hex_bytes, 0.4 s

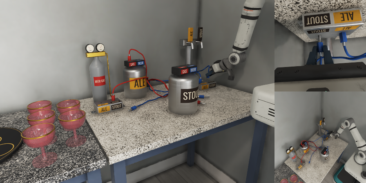R 449 290 1195, -38 57 73, -89 -1 -45, 15. Camera 375, -1 31 95, 100 4 0

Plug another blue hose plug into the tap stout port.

91D7F48BA810875819FF3
